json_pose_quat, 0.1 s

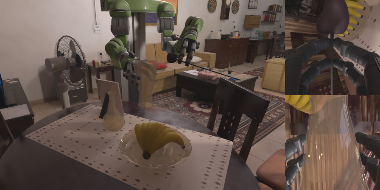R 590 -380 299, 88 11 -46, -11 99 2, 68, tips 19 -45 147, 18 40 146, -18 47 147, -18 -49 147. L 665 -216 365, 41 -68 -60, -59 30 -75, 0, tips 18 7 147, 18 -9 146, -18 -9 146, -18 8 146. Camera 1243 -868 526, -76 55 -35, 59 81 -1
{"right": {"position": [0.590, -0.380, 0.299], "rotation": [0.520, -0.043, 0.852, 0.036], "gripper": 0.068, "thumb": [0.019, -0.045, 0.147], "index": [0.018, 0.040, 0.146], "middle": [-0.018, 0.047, 0.147], "ring": [-0.018, -0.049, 0.147]}, "left": {"position": [0.665, -0.216, 0.365], "rotation": [0.041, -0.389, 0.807, -0.443], "gripper": 0.000, "thumb": [0.018, 0.007, 0.147], "index": [0.018, -0.009, 0.146], "middle": [-0.018, -0.009, 0.146], "ring": [-0.018, 0.008, 0.146]}}

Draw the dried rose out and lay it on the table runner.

{"right": {"position": [0.582, -0.431, 0.305], "rotation": [0.523, 0.028, 0.852, -0.008], "gripper": 0.053, "thumb": [0.018, -0.034, 0.146], "index": [0.018, 0.020, 0.143], "middle": [-0.018, 0.028, 0.145], "ring": [-0.018, -0.025, 0.145]}, "left": {"position": [0.657, -0.217, 0.312], "rotation": [0.051, -0.376, 0.831, -0.407], "thumb": [0.018, 0.001, 0.145], "index": [0.018, 0.000, 0.142], "middle": [-0.018, 0.000, 0.143], "ring": [-0.018, 0.000, 0.143]}}
